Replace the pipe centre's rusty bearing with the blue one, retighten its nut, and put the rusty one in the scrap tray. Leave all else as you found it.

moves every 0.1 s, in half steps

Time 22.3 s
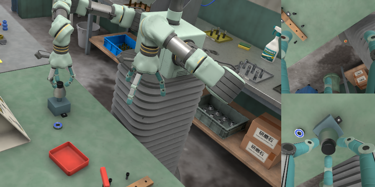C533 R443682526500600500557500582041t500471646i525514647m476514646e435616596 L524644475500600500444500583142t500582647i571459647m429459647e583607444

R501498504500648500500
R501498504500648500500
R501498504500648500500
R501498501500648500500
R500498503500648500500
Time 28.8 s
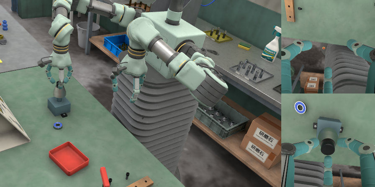C533 R443682526500600500479500598042t500471646i525515646m475515647e436613596 L514650478500600500401500516074t500548647i537478647m462478647e571612443

R503498503500648500500 L471522514500448500500t500498499i495503499m505503499
R501498501500648500500 L471524514500448500500t500488498i482511495m519511495
R500498503500646500500e494528497 L473524515500450500500t500495500i500501500m501500500
R500498503500646500500 L473524515500450500500t500488498i490506497m510506497
R501498504500648500500 L474524514500450500500t500501501i509495502m491495502
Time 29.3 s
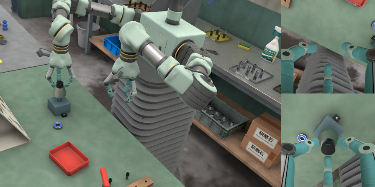C533 R443682526500600500566500575042t500471646i525515646m475515647e435617596 L508655480500600500401500483054t500539646i529484645m471483645e564616443

R503498503500648500500 L473524512500448500500
R503496503500648500500 L473524512500448500500t500505501
R501498501500648500500 L473524512500448500500
R500498503500648500500 L474524514500450500500
R500498503500648500500 L473522512499450501500
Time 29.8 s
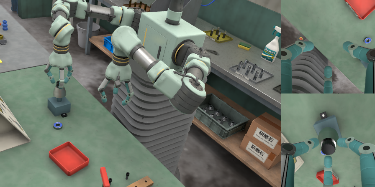C533 R443682526500600500596500471042t500471646i525515646m475515647e434622596 L502661483500600500416501446066t500541647i535480647m465480647e558622444

R500498503500646500500 L471522514499450501500
R501498501500646500500 L471522514500448500500
R503498503501648499500t500503500i498498500m503498500 L473522515500448500500e460536510
R503498503501648499500t500504500i496497500m504498500 L471520514500448500500
R503498503500642500500t500504500m504498500 L471518514500450500500
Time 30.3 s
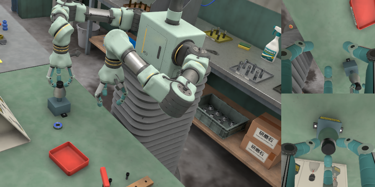C533 R443682526500600500534500406038t500473646i523513646m477513647e433627596 L497665485500600500438500422066t500541646i535480647m465480647e551628446

R501498501500606500500t500504500i496498500m504498500 L473516512500450500500
Rt500504500i496498500m504498500 L474512514500450500500
R500496503500524500500t500504500i496498500m504497500 L476508512500448500500e476508509
Rt500504500i496498500m504497500 L479506509500448500500e480504508
Rt500504500i499500500m504497500 L481504510500450500500
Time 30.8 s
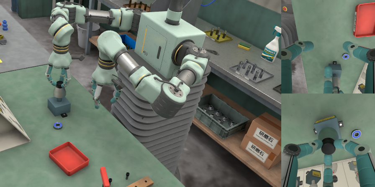C533 R443682526500600500488500401026t500479646i519511647m482510647e433630595 L491668487500600501470501405066t500541646i535480647m465480647e545631448

Rt500499500i499499500m501500500 L483502508499450501500
Rt500506497i490494495m509495495 L486500508499450501500e483500508
Rt500513494i482489490m517490490 L490500507500450500500e489498505
R503498503t500514494i480489489m518490490 L494498506500464500500
Rt500513494m516490491
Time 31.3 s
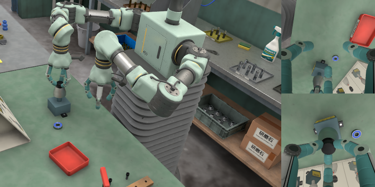C533 R443682526500600500488500401023t500481646i517510646m484509646e433630595 L488669488500600500505500400066t500541646i535480647m465480647e543631449

Ri482490490 L500496503500492500500
hold
Ri482489490
hold
L503498503
R503496503500496500500
R503496503500460500500
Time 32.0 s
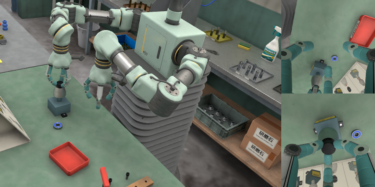C533 R443682526500600500490500401022t500481646i517510646m484509646e433630595 L488669488500600500507500400066t500541646i535480647m465480647e542631449

R501496501500414500500
R501496501500378500500m517491491
R501496501499360501500t500514493i481486488m520491489
R501496504499356501500t500513494i484488490m518492490
R501496504500354500500i483487490m519492490
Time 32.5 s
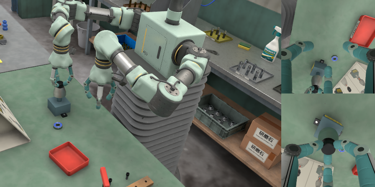C533 R443682526500600500569500427022t500481646i517511646m484509646e434625596 L488669488500600500507500400066t500541646i535480647m465480647e542631449

R501496504500352500500t500515492i480486487m521490487
R501496504500352500500t500517491i478484485m524488485
R501496504500352500500t500518491i477483485e503482500
R501496504500354500500i477483484m524488485
R500496503500352500500
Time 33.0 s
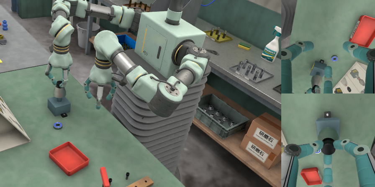C533 R443682526500600500599500512022t500481646i516511646m484509646e434620596 L488669488500600500507500400066t500541646i535480647m465480647e542631449

R500496503500352500500
R500496503500352500500
R500496503500354500500
R498496504500354500500
R498496504499352499500
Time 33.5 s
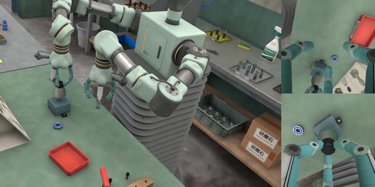C533 R443682526500600501531499595022t500481646i516510646m484508646e435615595 L488669488500600500507500400066t500541646i535480647m465480647e542631449

R498496504497352500500m525489485
R500496503497352500500
R500496503499352501500
R499496501500352500500
R499496501500352500500
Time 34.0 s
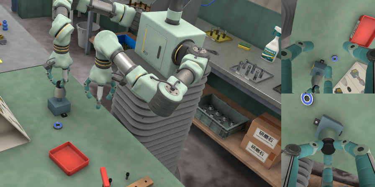C533 R443682526500600500433500574022t500481646i516510646m484509646e436611595 L488669488500600500507500400066t500541646i535480647m465480647e542631449

R499496501500354500500i478483485m525490485
R499494501499354501500
R499494501499352501500
R500492500499352501500
R500492500500352500500
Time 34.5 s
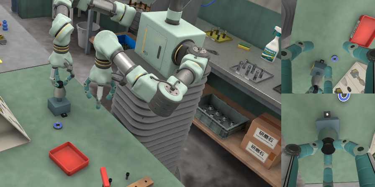C533 R443682526500600500400500491022t500481646i517510646m484509646e437608595 L488669488500600500507500400066t500541646i535480647m465480647e542631449

R501492501500352500500
R501490501500358500500
R501490501500394500500
R501490501500438500500
hold
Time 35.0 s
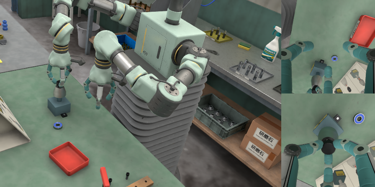C533 R443681526500600500443500418022t500481646i518509646m485509646e438606595 L488669488500600500507500400066t500541646i535480647m465480647e542631449

Rt500517492i478485486m521490488
Rt500513494i483488490m515492492
hold
R501494501500502500500i482489490
R503480503500508500500i481489489
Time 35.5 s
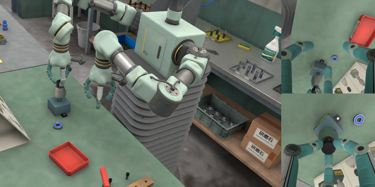C533 R443681526500600501444500417022t500481646i519509647m486510646e438606594 L488669488500600500507500400066t500541646i535480647m465480647e542631449

R500466511500516500500 L494496508t500498500i497501500m503501500
R494460531500528500500 L481496521t500494499i493504498m507504498
R486466561500536500500 L460496539t500498500i497501500m503501500
R475482593499542499500t500515493i479487488m517489490 L435496559t500501500i501499500m499499500
R468502617499544499500t500517491i477486485m519488488 L416496575
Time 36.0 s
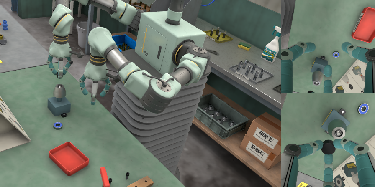C533 R440675535500600500427500431022t500481646i518509646m485509646e437602603 L481669494500600501507501400060t500539646i532481646m468481646e536631452

R463520629500544500500t500519490i474485483m521487486 L406496584
R463534632500544500500 L402498589
R466544629500544500500 L401500587
R469554624500544500500 L402506586
R471564620500542500500 L403510584
